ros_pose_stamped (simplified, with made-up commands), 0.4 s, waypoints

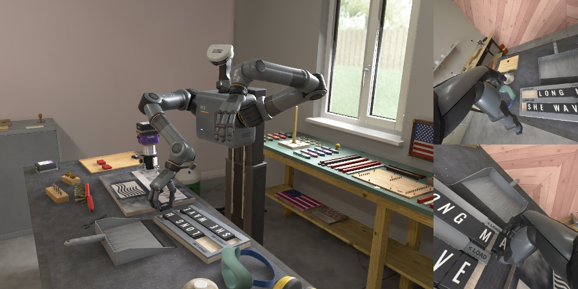R 533 173 59, -6 1 -100, 100 -7 -6, 43, tips 17 17 123, 26 76 125, 6 77 125, -13 42 57. L 427 414 374, 0 0 -100, -90 -43 0, 96, tips 17 13 122, 29 -106 123, 6 -107 125, -18 -107 121. Base. Camera 1281 1308 674, -65 -72 -27, -74 67 1
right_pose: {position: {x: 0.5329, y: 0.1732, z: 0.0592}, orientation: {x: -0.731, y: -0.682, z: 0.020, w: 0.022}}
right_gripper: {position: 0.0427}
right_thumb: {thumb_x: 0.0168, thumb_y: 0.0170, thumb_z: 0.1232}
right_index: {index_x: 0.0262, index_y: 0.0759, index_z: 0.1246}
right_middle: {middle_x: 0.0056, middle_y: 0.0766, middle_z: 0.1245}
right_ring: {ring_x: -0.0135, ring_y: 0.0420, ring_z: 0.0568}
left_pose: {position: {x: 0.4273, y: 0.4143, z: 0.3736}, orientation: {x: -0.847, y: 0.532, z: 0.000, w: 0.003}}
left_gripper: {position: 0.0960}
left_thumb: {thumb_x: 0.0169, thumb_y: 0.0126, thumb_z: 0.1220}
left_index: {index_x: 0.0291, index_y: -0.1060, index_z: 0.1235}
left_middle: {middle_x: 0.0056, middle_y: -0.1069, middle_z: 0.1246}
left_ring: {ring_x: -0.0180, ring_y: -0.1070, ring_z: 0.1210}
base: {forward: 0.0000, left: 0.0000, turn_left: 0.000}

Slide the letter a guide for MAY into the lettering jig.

right_pose: {position: {x: 0.5321, y: 0.1736, z: 0.0511}, orientation: {x: -0.736, y: -0.677, z: 0.018, w: 0.022}}
right_gripper: {position: 0.0278}
right_thumb: {thumb_x: 0.0179, thumb_y: 0.0306, thumb_z: 0.1213}
right_index: {index_x: 0.0252, index_y: 0.0694, index_z: 0.1237}
right_middle: {middle_x: 0.0056, middle_y: 0.0686, middle_z: 0.1226}
right_ring: {ring_x: -0.0132, ring_y: 0.0412, ring_z: 0.0573}
left_pose: {position: {x: 0.4272, y: 0.4128, z: 0.3741}, orientation: {x: -0.847, y: 0.532, z: 0.000, w: 0.003}}
base: {forward: 0.0000, left: 0.0000, turn_left: -0.001}
